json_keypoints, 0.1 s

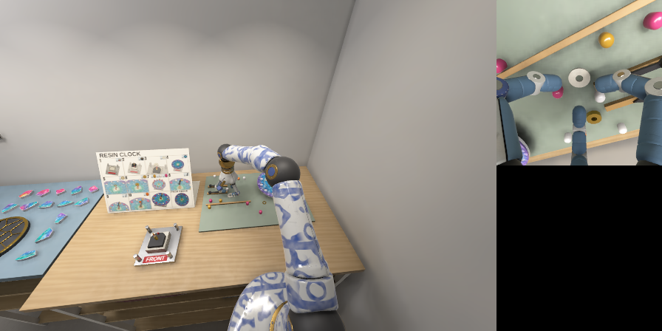R 618 179 43, -1 0 -100, 83 56 0, 42, tips 0 -31 134, 25 14 132, -25 14 132. Base. Camera 25 142 706, 77 -8 -64, -10 -99 0
{"arm": {"points": [619.1, 178.5, 162.6, 592.5, 161.4, 42.7, 644.2, 196.4, 42.5], "thumb": [0.0, -30.7, 133.7], "index": [24.8, 14.2, 132.1], "middle": [-24.6, 14.2, 132.3]}, "base": [0.0, 0.0, 0.000]}

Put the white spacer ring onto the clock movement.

{"arm": {"points": [622.2, 180.3, 161.3, 596.5, 163.4, 42.3, 639.7, 194.2, 40.4], "thumb": [0.0, -34.7, 135.7], "index": [23.8, 14.2, 132.1], "middle": [-23.6, 14.2, 132.3]}, "base": [0.1, 0.0, 0.000]}
